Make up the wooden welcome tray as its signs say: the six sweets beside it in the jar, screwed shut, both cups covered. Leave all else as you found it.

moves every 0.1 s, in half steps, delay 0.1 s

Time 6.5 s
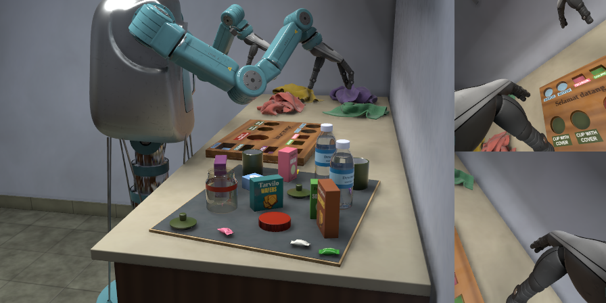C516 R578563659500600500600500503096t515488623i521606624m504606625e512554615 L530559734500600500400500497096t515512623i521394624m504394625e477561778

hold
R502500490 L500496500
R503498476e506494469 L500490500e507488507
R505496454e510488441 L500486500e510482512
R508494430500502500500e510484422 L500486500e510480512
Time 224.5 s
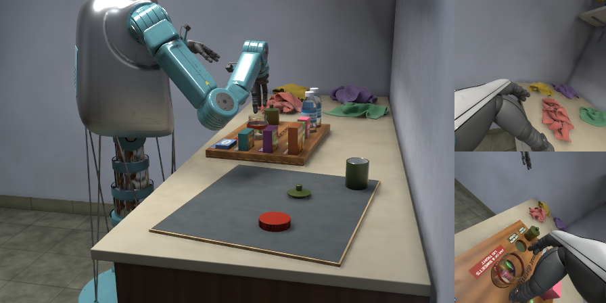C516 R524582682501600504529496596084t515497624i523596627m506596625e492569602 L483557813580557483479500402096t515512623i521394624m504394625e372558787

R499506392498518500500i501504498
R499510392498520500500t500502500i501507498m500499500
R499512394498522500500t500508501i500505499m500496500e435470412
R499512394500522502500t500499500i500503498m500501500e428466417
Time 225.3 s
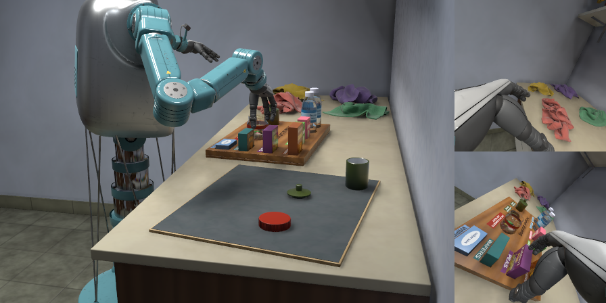C516 R524586637501600503556497583085t515497624i523598625m506596625e465557566 L483556813580557482478500402096t515512623i521394624m504394625e372558787

R501512394498526500500e420496484
R501512394498526500500e426502495
R499512394498526500500e433502502
R497512395496526503500e440504505
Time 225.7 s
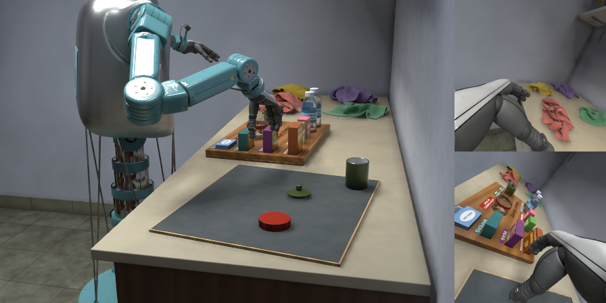C516 R524588615502600503570497571084t515498625i523597626m506596625e448555562 L483557813580557482479500402096t515512623i521394624m504394625e372558787

R500512396498526502500
R500512396498526500500
R500512396498526500500
R500512396498526500500
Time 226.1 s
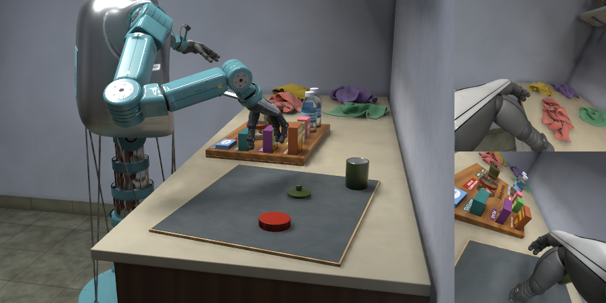C516 R524590593501600502582498557084t515498625i523597626m506596625e437556563 L483557813580557483479500402096t515512623i521394624m504394625e372558787

R500512396498526500500
R500512396498526502500
R500512396498524502500
R500510396498524500500
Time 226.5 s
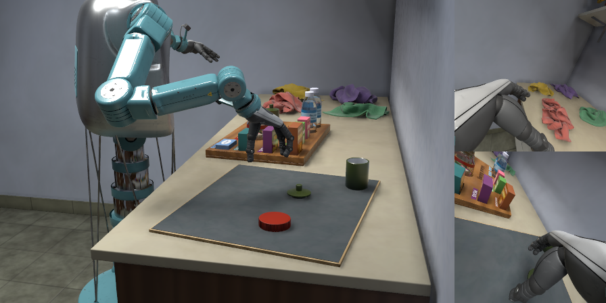C516 R524593571500600501592499540084t515498625i523597626m506596625e432555564 L483557813580557483479500402096t515512623i521394624m504394625e372558787

R500510396498524500500
R499512394498524500500
R501512394498522500500
R501512394498520500500
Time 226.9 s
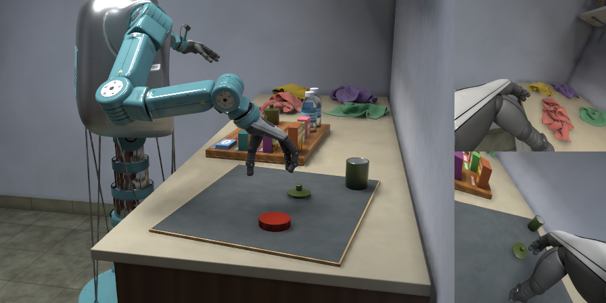C516 R523595548500600501597499524084t515498625i523597626m506596625e433555563 L483557813580557483479500402096t515512623i521394624m504394625e372558787

R501512394498520500500
R499514394498520500500
R498520401498518500500
R500528413498514500500
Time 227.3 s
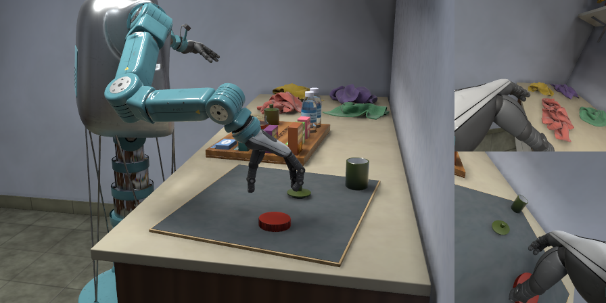C516 R523598526500600501600500510084t515498625i523597626m506596625e440552561 L483557813580557482479500402096t515512623i521394624m504394625e372558787

R501534441498510500500
R501532469498506500500
R500520490498504500500
hold
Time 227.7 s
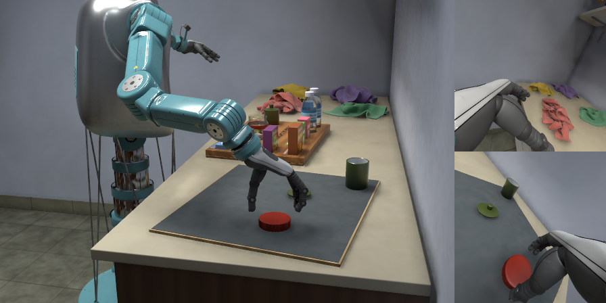C516 R523605515500600500600500503084t515498625i523597626m506596625e448551560 L483557813580557483479500402096t515512623i521394624m504394625e372558787

hold
hold
R500510502
R501520504
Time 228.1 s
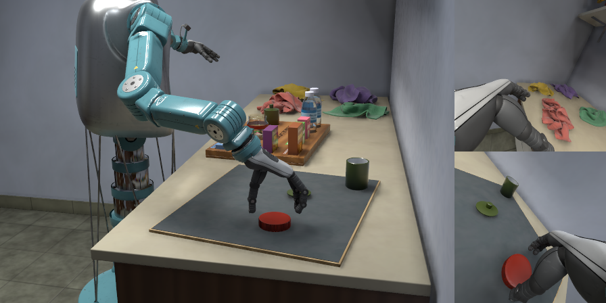C516 R523605515500600500600500502084t515498625i523597626m506596625e448551560 L483557813580557483479500402096t515512623i521394624m504394625e372558787

R500528502
R500528500
R500524500
R500518502
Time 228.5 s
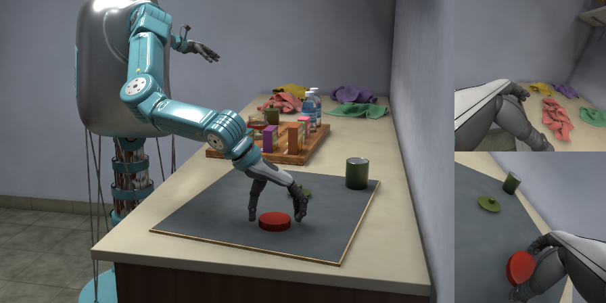C516 R524611515500600500600500502084t515498625i523597626m506596625e449553561 L483557813580557483479500402096t515512623i521394624m504394625e372558787

hold
hold
hold
Rt500504500i500496500m500495500
hold
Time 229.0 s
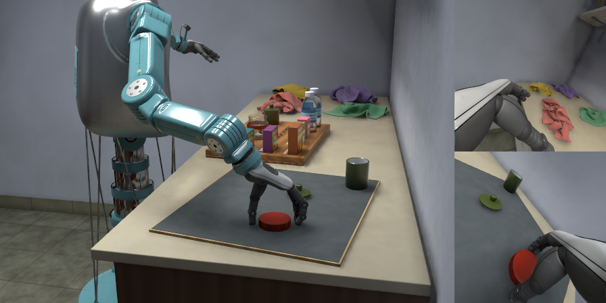C516 R524612516500600500600500502084t515498625i523596626m506596625e450553561 L483557813580557483479500402096t515512623i521394624m504394625e372558787

Rt500504500i500496500m500495500
Rt500504500i500496500m500495500
Rt500504500m500495500
Rt500504500i501496500m500495500
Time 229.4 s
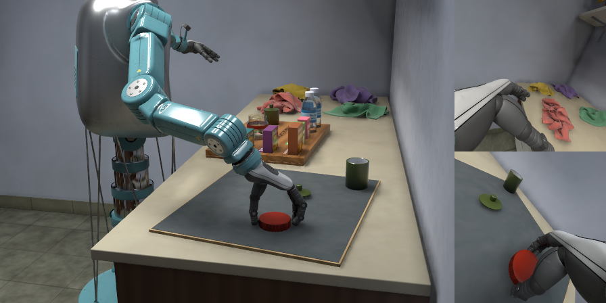C516 R524612516500600500600500502071t515503625i523591626m506589625e450553561 L483557813580557483479500402096t515512623i521394624m504394625e372558787

Rt500504500i501496500m500495500
Rt500504500m500495500
Rt500499500i500496500m501500500
Ri500496500m500501500
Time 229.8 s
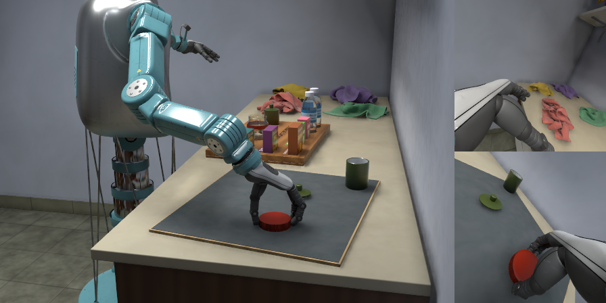C516 R524612516500600500600500502065t515506625i524586626m506585625e450553561 L483557813580557483479500402096t515512623i521394624m504394625e372558787

Ri500496500
Rt500504500i499500500m500498500
Rt500512500i499498500m500495500
Rt501517499i499495499m500492499
R500494500t501516500i500493500m500492499
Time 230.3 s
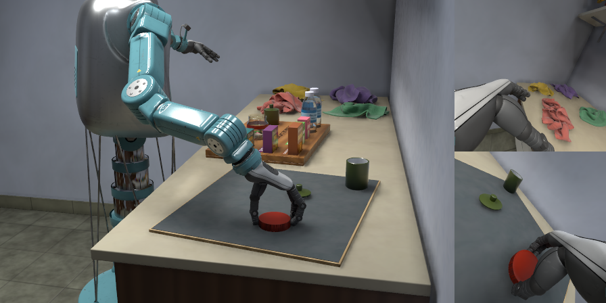C516 R524612516500600500600500502064t515506625i524585626m506585625e450553561 L483557813580557483479500402096t515512623i521394624m504394625e372558787

R500482500t501516499i500491500m500490499
R500470498
R498464498
R500470500
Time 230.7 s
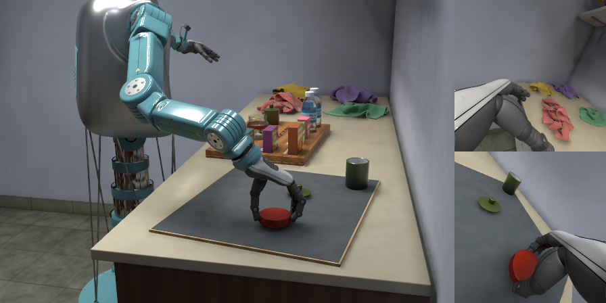C516 R524609515500600500600500502062t515507625i524584626m506584625e449552561 L483557813580557483479500402096t515512623i521394624m504394625e372558787

R500484500
hold
hold
R501498514500494500500t501521498i499490499m500489498 L508504488500502500500
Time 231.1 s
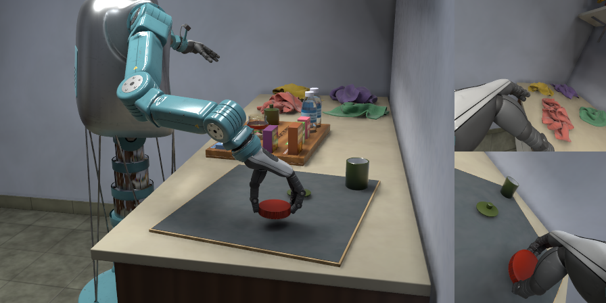C516 R523605515500600500600500502062t515507625i524584626m506584626e448551560 L483557813580557483479500402096t515512623i521394624m504394625e372558787

R500494533500488500500t502535494i498483498m499483496 L520510474500504500500t500498501i500502501m500503500
R499492553500482500500t503542491i498479497m499479495 L537518455500506498500t500496501i500505501m500505500
R500488569502474500500t503543490m500478494e472504503 L548526439500508498500m500505500
R500486579502468500500i498478497 L556530427499512496500t500496501i500502501m500501500
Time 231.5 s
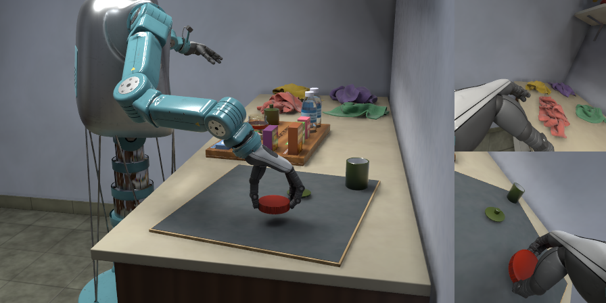C516 R523604522500600499599500510061t515508624i524584626m506584625e445552561 L487559808580557481476500403096t515510624i521397625m504397625e375560787

R500486581500464500500 L559530422499514496500t500498500m500501500
R500488581500464500500 L558532418497516496500i500501500m500501500e549534489
R500488577502464500500 L556534417497516496500e548534483
R499488573502462500500 L552534415497518496500e544536476
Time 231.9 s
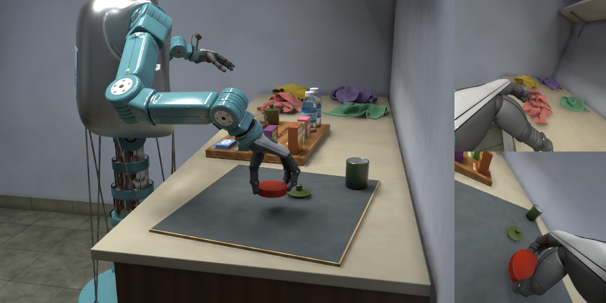C516 R524601538500600499594500534060t515508625i524584626m506584625e440553561 L499565791579555473467500406092t515506624i521399626m504399625e385567786

R499488571502462500500 L547534412497518496500e541536470
R501488571502462500500 L543534411497518494500
R500488569502462502500 L537534410499520494500
R502488567500462500500 L532534407499520496500
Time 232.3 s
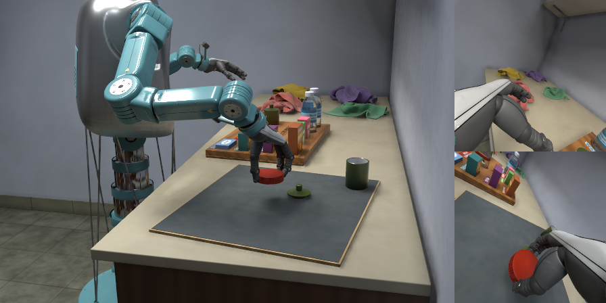C516 R523598554501600500581500559060t515508625i524584626m506584625e439553562 L510572772577552462456500410092t516506624i521400625m504399625e394575779

R500488565500462500500 L528534406497520496500
R500488565502462500500 L521534405495518497500e518522462
R499490563502462500500 L517534405497518496500
R501490563500462500500 L511534404497518496500
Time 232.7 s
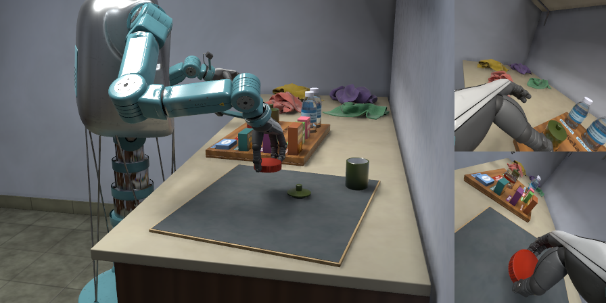C516 R523596568500600500562500579060t515508625i524584626m506584625e442552561 L515579752572549451444500417092t515506624i521400625m504399625e399581770

R501490561500462500500 L507534401497518496500
R501488561502462500500 L500534400495518497500
R500490559502462500500 L496534401495518497500e501512459
R500490559500462500500 L492532402497516496500e498510458
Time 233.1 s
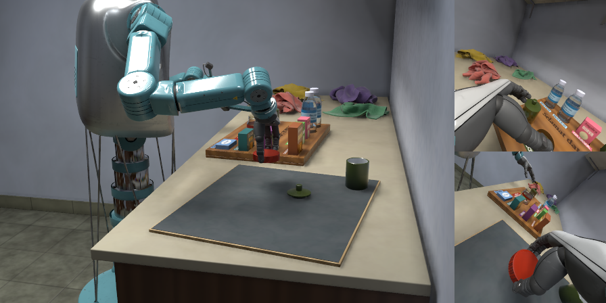C516 R523594581501600500537500593060t515508625i524584626m506584625e447551560 L517587731566546441433500425092t515506624i521400625m504399625e401585760

R500490559500462500500 L490532402497514496500
R499490559502462502500 L489532406498514498500
R499490559502462502500 L489528417498512498500
R501488561500462500500e548474495 L493520436498508498500
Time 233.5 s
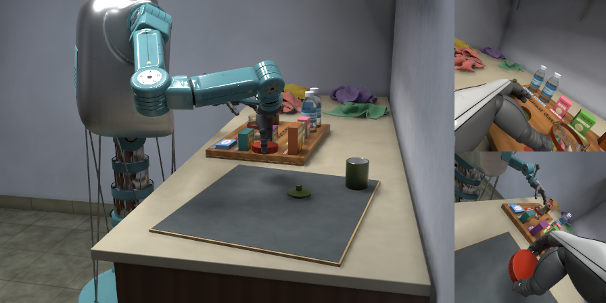C516 R523592594500600500510500600060t515508625i524584626m506584625e455548559 L515593710560543433426501433092t515506624i521400625m504399625e400587749

R501488561500462500500 L496516454
R500490559502462500500 L505514471500502500500
R500490557502462500500 L512516476
R500490557502462500500 L523520471
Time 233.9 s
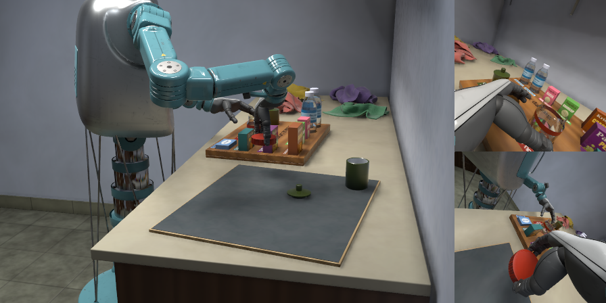C516 R523589607500600500481500598060t515508625i524584626m506584625e466543558 L514597699558542431423501436092t515506624i521400625m504399625e400588742

R500490559500462500500 L528526466
R501490561500462500500 L530528466
R501490561502462500500 L527526469e528500475
R501490561502462500500 L520520476e524500488
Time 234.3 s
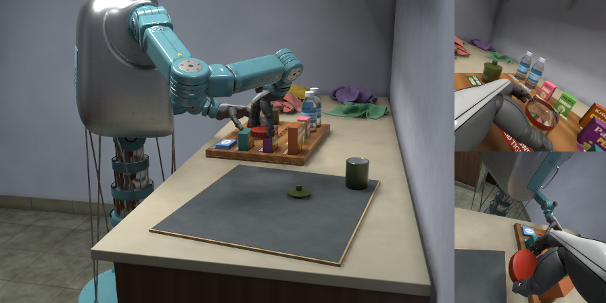C516 R523587619500600500455500589060t515508625i524584626m506584625e478544564 L520602692558542430423501436092t515506624i521400625m504399625e405588734

R501490561502462500500 L515514483t500496500i500503500m500503500
R501488563500462500500e554514549 L506508491t500494500i500505500m500505500
R499488563500462500500e557498547 Lt500494500m500505500
R499490563500462500500e557490547 Lt500494500i500504500m500505500
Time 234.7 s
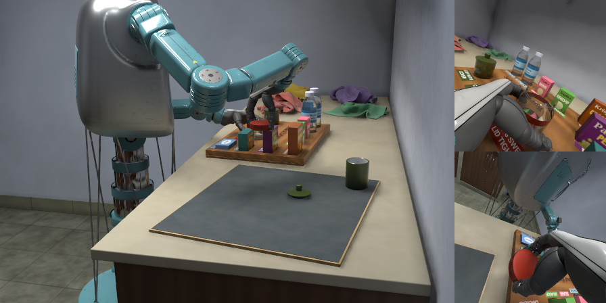C516 R523585632500600501432499573060t515508625i524584626m506584625e489550574 L523606688558542430423501436085t516503624i521403626m504402625e408588731

R499490563502464500500e556488549 Lt499494500i500504500m500505500
R502488565502464500500e554484553 Lt499494500i500505500m500505500
R500488565500462500500e553480559 Lt500494500i500504500m500505500
R500488567500462500500e552476564 Lt500495500i500505500m500505500
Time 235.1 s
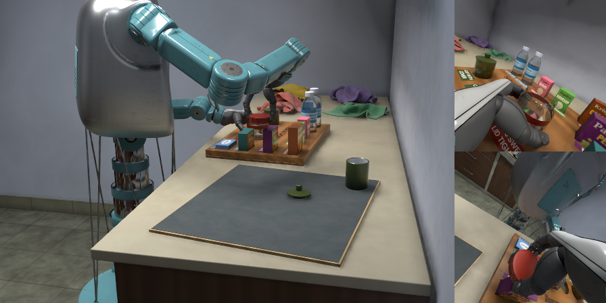C516 R523583645500600501414499551060t515508625i524584626m506584625e501547585 L523606688558543430423500436072t515495624i521409625m504408625e408588731

R500488569500464500500e551474566 Lt500499500i500505500m500501500
R500488569500464500500e547470571 Lt500493500i500504500m500502500
R499488571502462500500e544466575 Lt501477498i500513500m500508499
R499486575502462500500e539462580 Lt502462493i499523498m500513498
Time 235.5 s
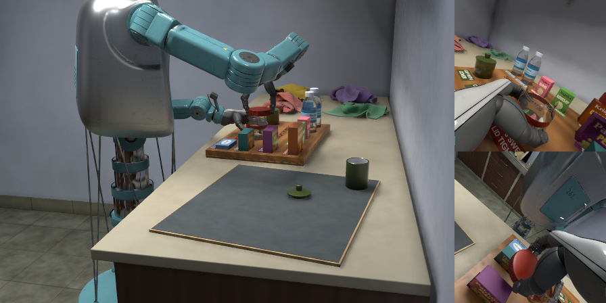C516 R524580660499600500403499526060t515508625i524584626m506584625e511542599 L523606688558542430423500436068t515493624i521412625m504410625e408588731

R500488577500464500500e536460587 Lt503459491i499527497m500515498
R500494581500466500500e529460594 Lt503459490i499529496m500517498
R498502582500466500500e520462598
R498518569502470500500e512466589
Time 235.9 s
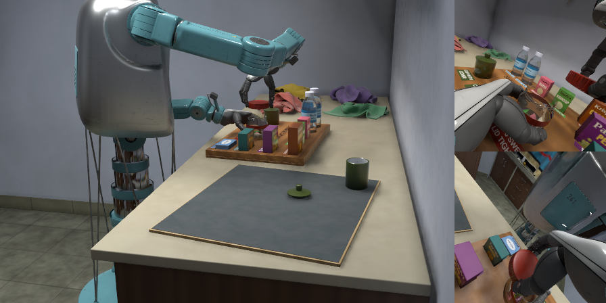C516 R523578676499600500400499499060t515508625i524584626m506584625e519533618 L523606688558542430423500436063t515490624i521412625m504411625e408588731

R499534553502474500500e503478573
R501540530502482500500e498496547
R500536512502490500500
R500522502500496498500
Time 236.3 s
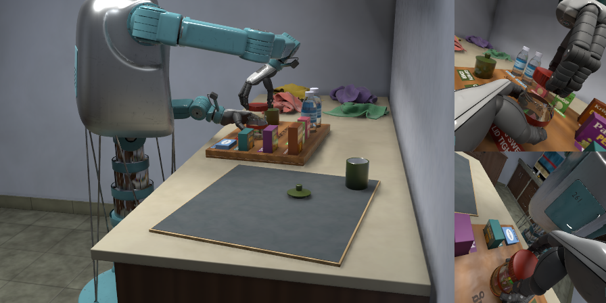C516 R523584688498600501402498480060t515508625i524584626m506584625e520529633 L523606688558542430423501436063t515490624i521412625m504411625e408588731

hold
hold
hold
R496506501
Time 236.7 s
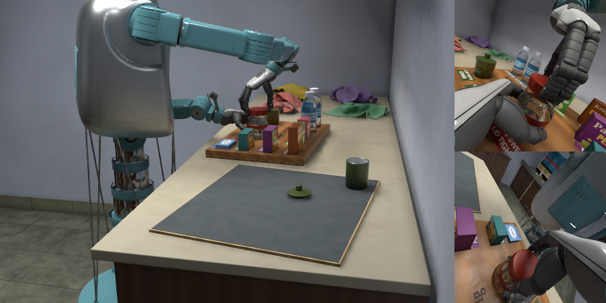C516 R523587688499600500402499478060t515508625i524584626m506584625e520530634 L523606688558542430423501436063t515490624i521412625m504411625e408588731

R494512503500500498500
R494516503
R498516500
R500516500
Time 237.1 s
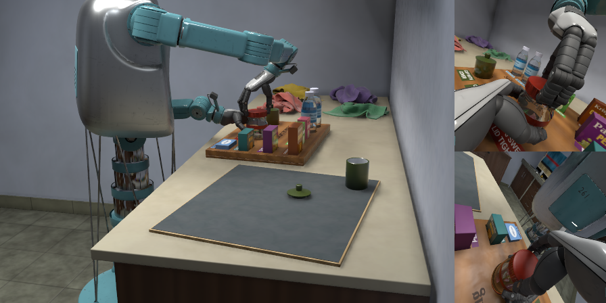C516 R523589689500600500402500478060t515508625i524584626m506584625e519531634 L523606688558542430423501436063t515490624i521412625m504411625e408588732

R502512500
R500506500
hold
hold
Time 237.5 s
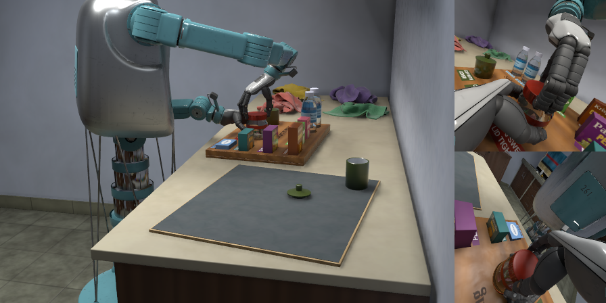C516 R523591689500600500402500478060t516508625i524584626m506584625e519532635 L523606688558542430423501436063t515490624i521412625m504411625e408588731

R500504500500526500500
R500504500500552500500
R500504500500576500500e500508435
R500504500500590500500
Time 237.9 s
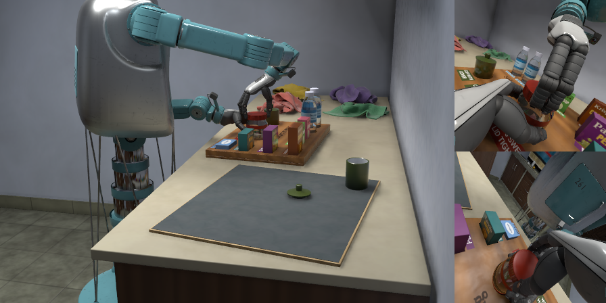C516 R523591689500600500400500496060t515508625i524584626m507584625e519533631 L523606688558542430423501436063t515490624i521412625m504411625e408588732

R502504500500598500500
R502504500500598500500
R502504500500598500500e484502409
R502504500502598500500
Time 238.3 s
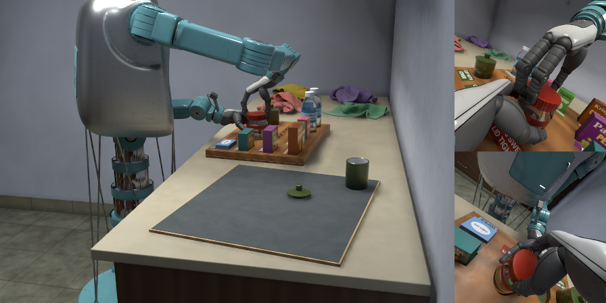C516 R523591689500600499419501558060t515508625i524584626m507584625e518535613 L523606688558542430423501436063t515490624i521412625m504411625e408588732

R502504500502600500500
R502506500500598500500
R502504500500594500500
R502504500502592500500
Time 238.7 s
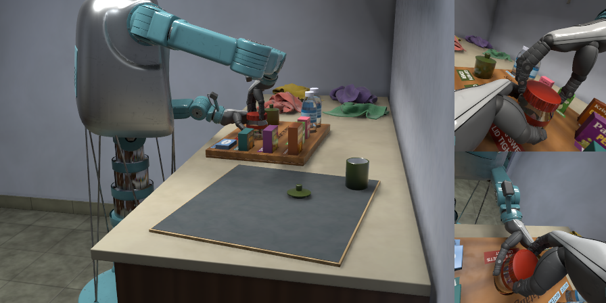C516 R523591689500600499476501597060t515508625i524584626m507583625e514534598 L523606688558542430423501436063t515489624i521412625m504411625e408588732

R502504498502592500500
R502504498500592500500
R502504500500594500500
R502504500500598500500
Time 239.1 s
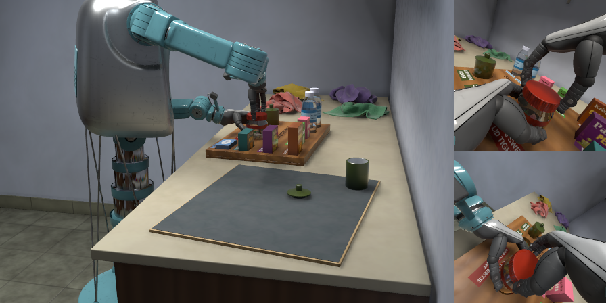C516 R523591689500600500540500592060t515508625i524583626m507583625e511537594 L523606688558542430423501436063t515489624i521412625m504411625e408588732

R502504500500600500500
R502504500500600500500
R502504498500590500500
R502504498500574498500
